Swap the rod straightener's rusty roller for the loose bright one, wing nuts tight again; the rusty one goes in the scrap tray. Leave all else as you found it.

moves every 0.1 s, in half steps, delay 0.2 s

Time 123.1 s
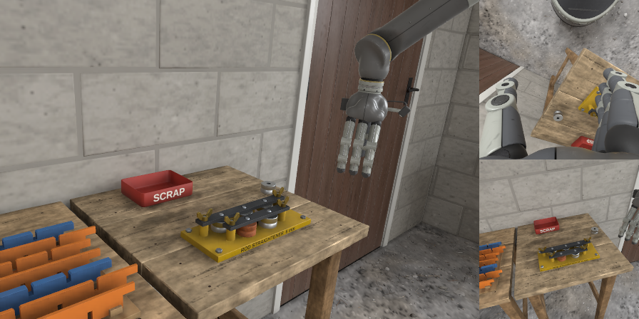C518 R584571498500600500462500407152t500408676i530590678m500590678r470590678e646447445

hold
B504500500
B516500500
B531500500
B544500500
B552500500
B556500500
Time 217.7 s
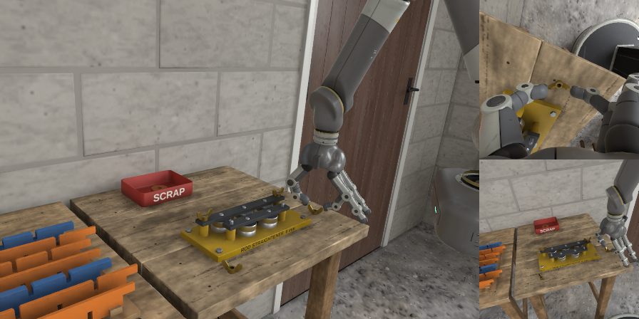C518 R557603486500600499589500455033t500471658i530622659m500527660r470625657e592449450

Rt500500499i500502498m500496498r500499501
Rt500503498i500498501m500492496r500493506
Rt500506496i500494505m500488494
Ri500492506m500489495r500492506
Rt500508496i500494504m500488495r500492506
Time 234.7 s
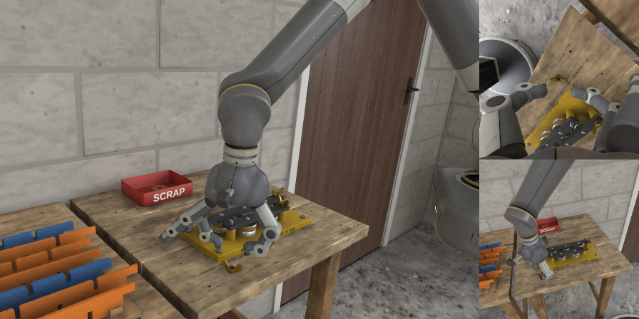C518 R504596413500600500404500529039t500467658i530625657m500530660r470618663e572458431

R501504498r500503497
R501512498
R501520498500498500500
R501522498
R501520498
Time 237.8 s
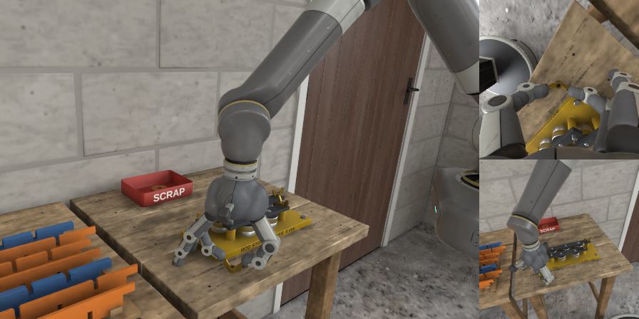C518 R504602413500600500404500529031t500470658i530597675m500525660r470597675e570461431

R502450501
R500432507500506500500
R498422523500524500500
R497428542500544500500
R496456561498566499500
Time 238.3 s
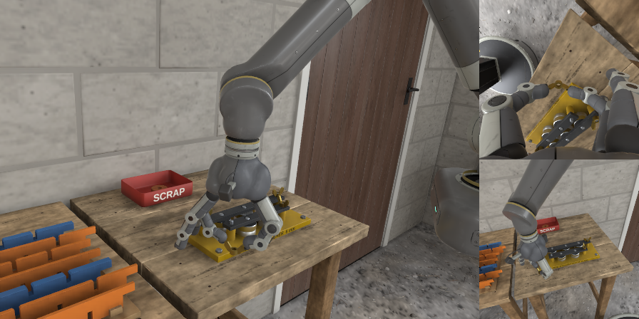C518 R504591413500600500405500530031t500470658i530595677m500525660r470595677e576456431

R495482573500580497500
R495498577501582498500
R496506568500574500500
R498514552500556500500
R498520538500538500500
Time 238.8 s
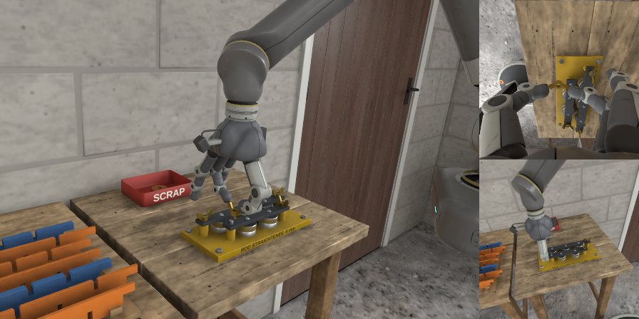C518 R503580432500600500447500585031t500470658i530595677m500525660r470595677e582452434

R499518519502518501500
R500514503e494504505
R501508498
R500506500
hold
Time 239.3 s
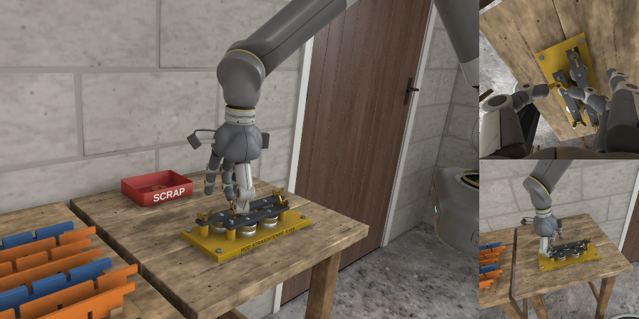C518 R502585438500600500469500595031t500470658i530595677m500525660r470595677e579453435

hold
hold
R500500500
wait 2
R499508502498500499500
R499518502t500512494i500503498m500481491r500503498
R499520502497500500500t500518491m500473486
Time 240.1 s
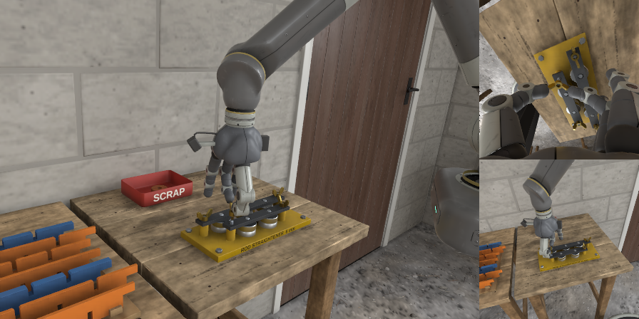C518 R502585439500600500469500595031t500470658i530595677m500525660r470595677e579454435

R500514500497506500500i500501499m500472485r500501499
R500508500500530500500t500519490
R500502500500554500500i500498501r500498501
R500502500500564500500m500471484
R502502501500562500500t500515493m500477489
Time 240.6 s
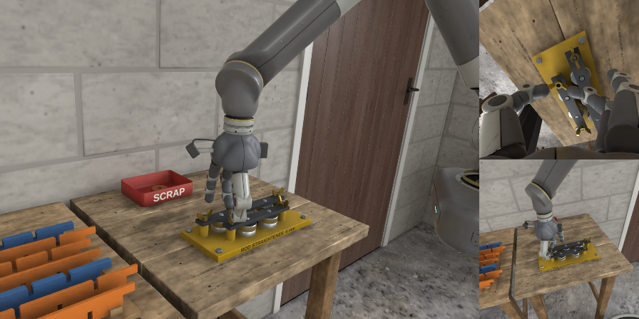C518 R502589439500600498484502599031t500471659i530596675m500525660r470596675e577455434

R500502500500540500500t500505498i500501500m500492497r500501500
Rt500499500m500501500
R500502500t500498500m500502500
Rt500496500m500504500
hold
